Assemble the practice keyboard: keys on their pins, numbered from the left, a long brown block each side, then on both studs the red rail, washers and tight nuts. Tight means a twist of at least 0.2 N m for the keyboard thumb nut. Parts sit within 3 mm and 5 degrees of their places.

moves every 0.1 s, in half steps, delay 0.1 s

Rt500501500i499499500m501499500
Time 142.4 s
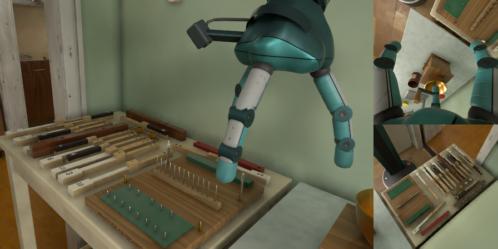C519 R526532328500600500567500574148t500416653i573542653m427542653e478454323

Rt500503500i495497501m505497501
Rt500522506i484490505m516490505
Rt500524507i484490505m516490505
Rt500524506i483490504m517490504
Rt500525502i483490502m517490502
Rt500520501i483490501m517490501
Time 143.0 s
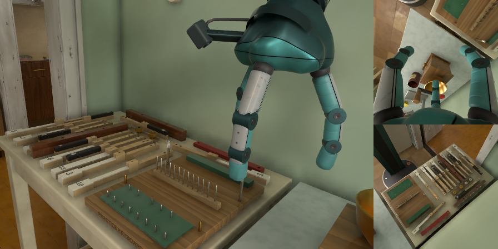C519 R526532328500600500567500574099t500446660i552530658m448530658e478454323

Rt500517499i483490500m517490500
Rt500512498i484490499m516490499
Rt500510497i484491498m516491498
Rt500510496i487493497m513493497
Rt500510496i491495497m509495497
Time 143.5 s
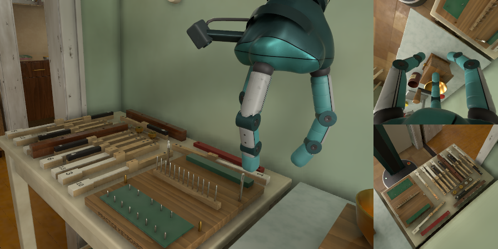C519 R526532328500600500567500574047t500468657i528516657m472516657e478454323

Rt500508496i494496497m506496497
Rt500505497i495497497m505497497
Ri497498498m503498498 B500500503
B500500509
B500500519
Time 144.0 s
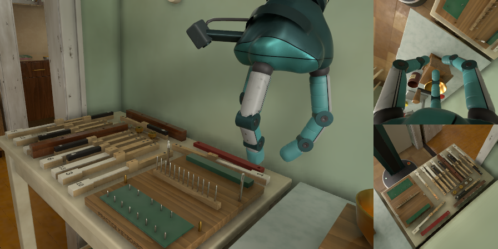C519 R526532329500600500566500575031t500476653i521512653m479512653e478454324

B500500529
R498500503 B500500537
B500500545
B500500553
R499498502 B500500560
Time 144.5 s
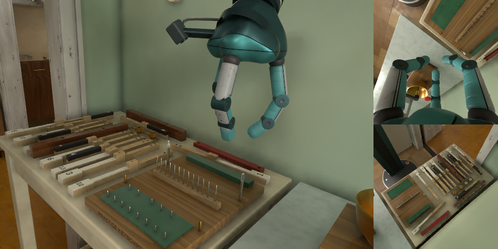C519 R518532350500600500555500584031t500476652i521512653m479512653e471454338

B500500566
R499500502 B500500571
B500500574
B500500578
B500500580
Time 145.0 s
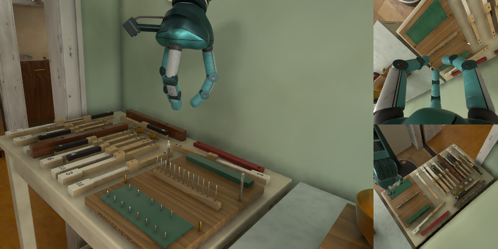C519 R495532384500600500530500595031t500476652i521512653m479512653e453454360

B500500581
R498500499 B500500581
B500500580
B500500578
B500500574
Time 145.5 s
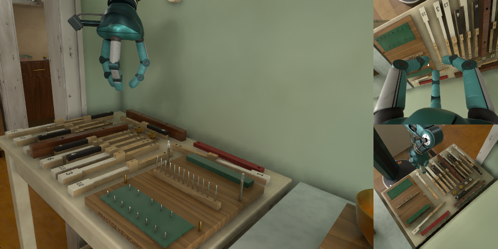C519 R459532413500600500500500600031t500476652i521512653m479512653e427454377

B500500570
B500500565
B500500558
B500500551
B500500543
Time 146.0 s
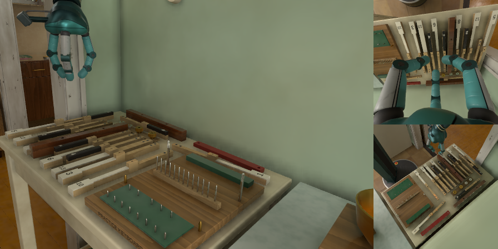C519 R429532427500600500478500598031t500476652i521512653m479512653e407454384

R503500499 B500500535
B500500526
R503500499 B500500517
R503500499
hold
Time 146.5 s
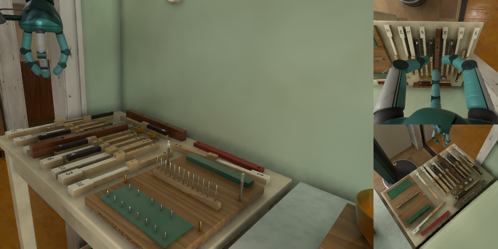C519 R414532431500600500468500595031t500476652i521512653m479512653e395454386

hold
hold
hold
hold
hold
R502502501500498500500
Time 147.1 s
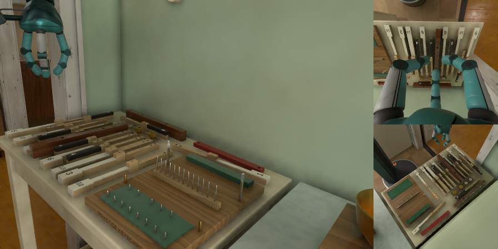C519 R415532431500600500468500595031t500476652i521512653m479512653e395454386

R505508503502496501500
R510516503503494502500
R513520505503490502500
R518526505503486502500e505552487
R521532503503484502500e507560483
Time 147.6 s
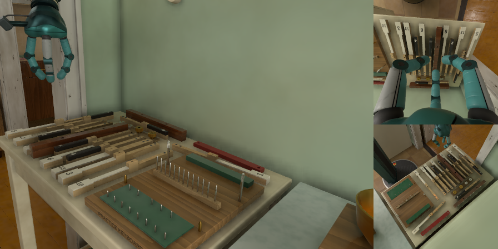C519 R418536432498600502461497592031t500476652i521512653m479512653e396461385

R523536499505482503500e508562482
R526538494505478503500
R527540488504476500500
R527540481504476500500
R526538473503476499500
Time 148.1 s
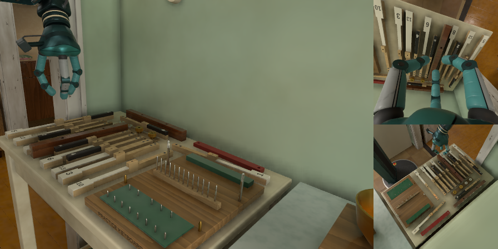C519 R425547429495600505443493582031t500476652i521512653m479512653e398480378

R527536464503476499500
R526532457501476498500
R523530451499476497500
R521524445497478496500
R519520444497480496500
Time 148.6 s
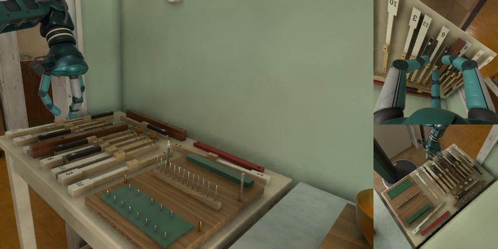C519 R431555417496600504426494567031t500476652i521512653m479512653e398500364

R515516444497480496500
R512512445496482495500
R509508450496486495500
R505506457497490496500
R504504463497492496500
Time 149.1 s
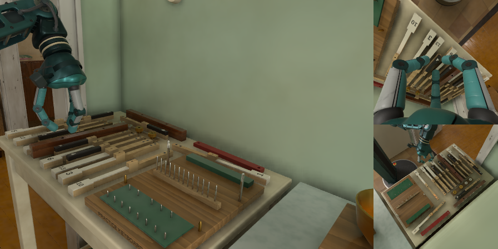C519 R435558403499600501416498555031t500476652i521512653m479512653e396512352

R503504474497494498500
R503502486498496499500
R501500494
hold
hold
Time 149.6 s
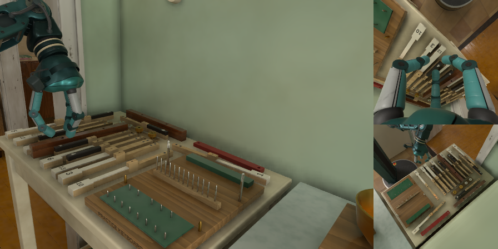C519 R435558399500600500415500552031t500476652i521512653m479512653e395514348

hold
B505500495
B516500484
B530499470
R501504507 B542498457
B551498449
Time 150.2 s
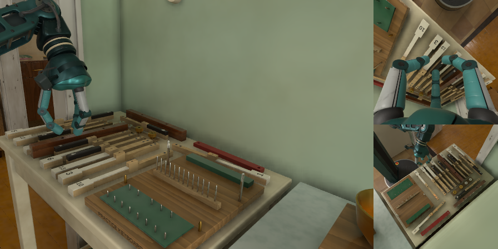C519 R441558404500600501419499559031t500476652i521512653m479512653e397514358

B558497443
B561497439
B561497439
B557497443
B550497449
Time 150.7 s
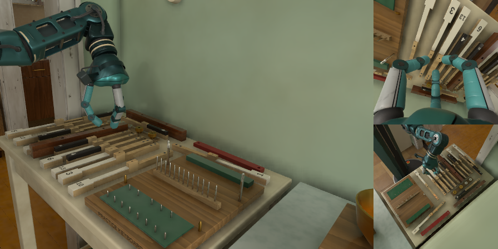C519 R460558421500600500434500575031t500476652i521512653m479512653e407514385

B541498459
B530499472
B516499486
R498496495
hold
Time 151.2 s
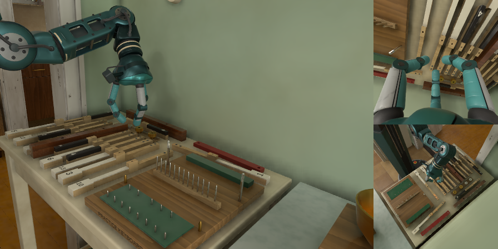C519 R469559427500600500442500581031t500476652i521512653m479512653e412514395

hold
hold
R500502504
hold
hold
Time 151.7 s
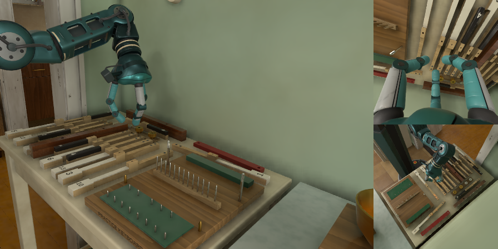C519 R469558427500600500442500581031t500476652i521512653m479512653e412514395

hold
R512512491500494500500
R525526484500486500500
R532532479500482500500
R535534478500480500500
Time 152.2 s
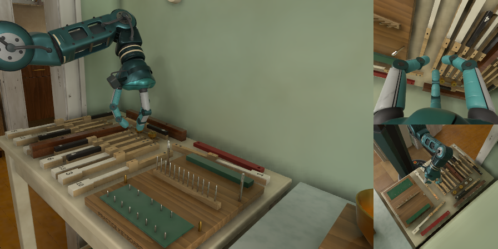C519 R473563423500600500435500576031t500476652i521512653m479512653e413515393

R531532481500482500500
R526526482501484498500
R515514490
hold
hold
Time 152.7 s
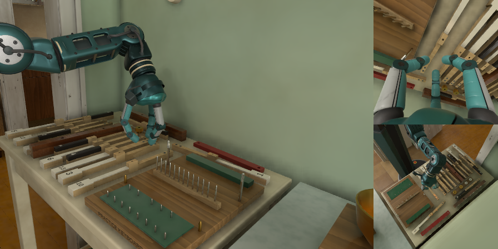C519 R479568420500600500427500568031t500476652i521512653m479512653e415515390

hold
R500500500
hold
R500510500e500510500
R500524500e500524500
R500530500e500532500
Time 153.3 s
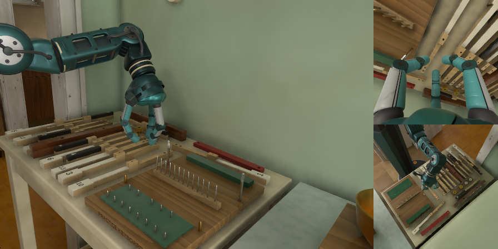C519 R479570420500600500427500568031t500476652i521512653m479512653e414518390

R500526500e500528500
hold
hold
hold
hold
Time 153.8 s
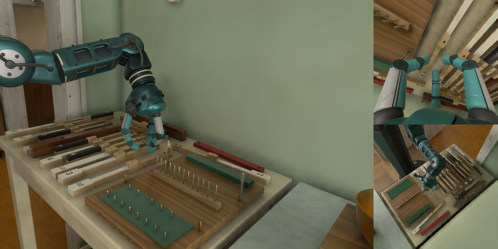C519 R479574420500600500427500568031t500476652i521512653m479512653e414521390

hold
R500518500
R502532501497498501500
R500538500
R502536501
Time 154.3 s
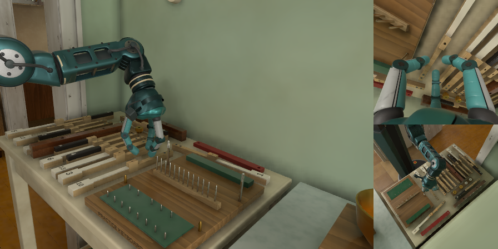C519 R479578420500600500427500568031t500476652i521512653m479512653e415521391

R501530498
R504518497
R502508497
hold
hold
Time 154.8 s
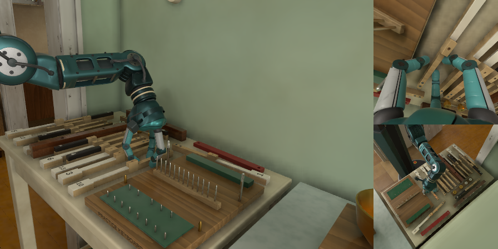C519 R479584419500600499426500568031t500476652i521512653m479512653e415520391

hold
Rt500506501
hold
hold
Rt500508500
Rt500509499
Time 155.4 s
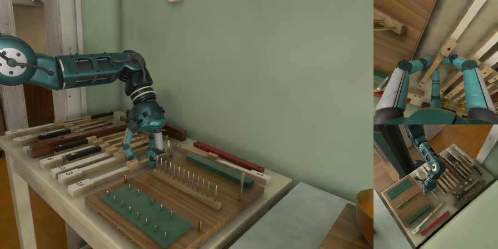C519 R479584419500600499426500568027t500482653i521512653m479512653e415521391

Rt500509498
Rt500512496
Rt500513495
Rt500514494i499499500m501499500
Rt500515492i498499499m502499499
Rt500516490
Ri497499499m503499499
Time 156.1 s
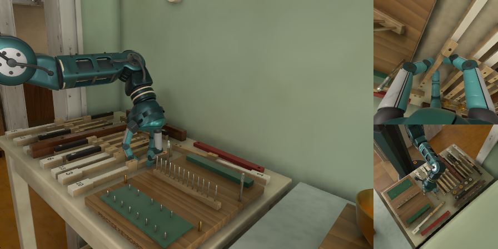C519 R479584419500600499426500568024t500489653i522512653m478512653e415521391

hold
R500490500
R500480500
R500468500
R500460500
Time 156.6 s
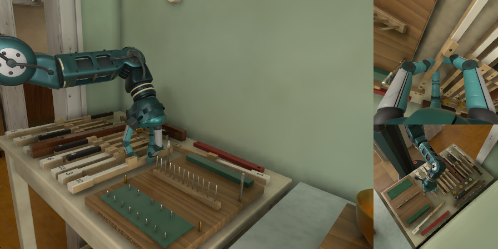C519 R479580419500600499426500568024t500489653i522512653m478512653e415521391

R500460500
R500466500
R500480500
hold
hold
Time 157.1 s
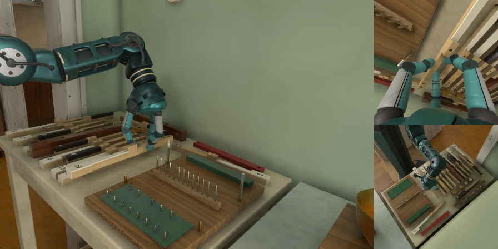C519 R479574419500600499426500568024t500489653i522512653m478512653e415521391

R506474497501500503500
R516448488500498504500
R535436474500498504500
R555438458503500504500
R574454440503502502500
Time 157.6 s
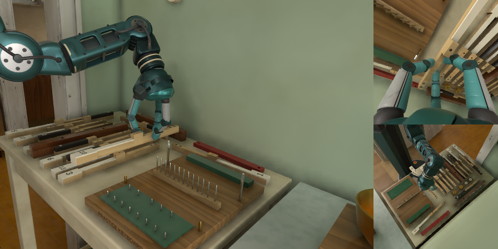C519 R487561414497600500426498567024t500489653i522512653m478512653e422517390

R585474428502502501500
R588488423502502501500
R587496425504502500500
R577500431504500497500
R565502440505498496500
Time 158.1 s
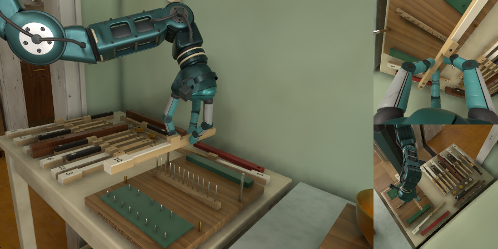C519 R508558396495600503427494568024t500489652i522512653m478512653e435509384

R555502450505498496500
R543502460503498495500
R523500479
R507500495
hold
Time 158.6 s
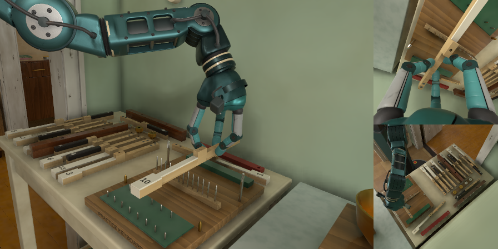C519 R519558386498600506426495567024t500489652i522512653m478512653e443502378

hold
hold
hold
R500504500
R500514500e501516498
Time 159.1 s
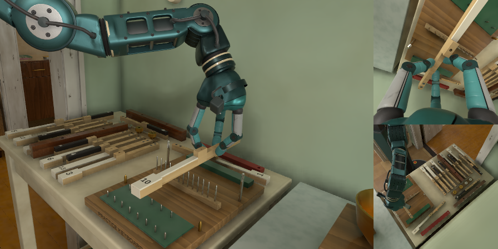C519 R519559386499600506426495567024t500489652i522512653m478512653e443502378

R500524500e501530498
R498526499e501530498
R500514500e500514500
hold
hold
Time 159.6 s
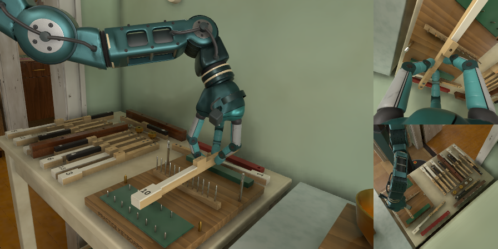C519 R519564386498600506426495567024t500489652i522512653m478512653e443507378

R498504499502500501500
R499510502
R500512500
R500512500
R500516500
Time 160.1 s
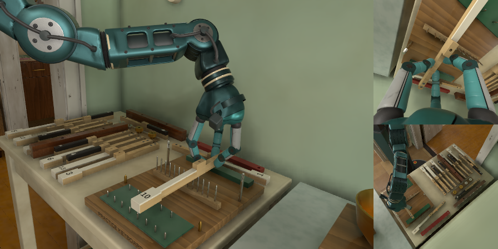C519 R519566386498600507426494567024t500489652i522512653m478512653e443507378

R500518500
R497522501
R499524502
R499524502
R500518500
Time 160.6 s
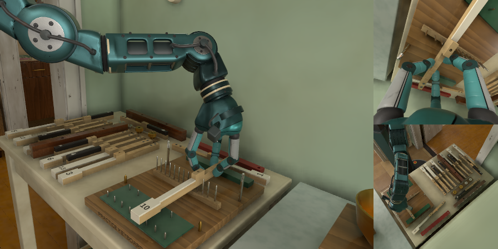C519 R519572386498600507426494567024t500489652i522512653m478512653e444506378

R500510500
hold
R500500500
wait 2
Rt500497500i505503500m495503500
Rt500495499i504502499m496503499
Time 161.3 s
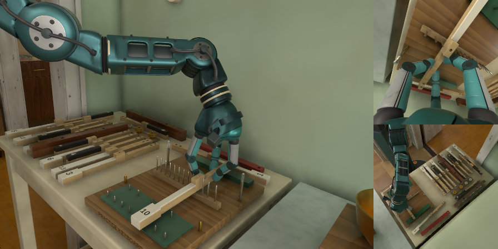C519 R519574386498600507426494567024t500489653i522512653m478512653e444506378

Rt500495499i504502499
Rt500495499i504502499m495503499
Rt500499500i506503500m498501500
Rt500501501i507504501m499501501
Ri509505502
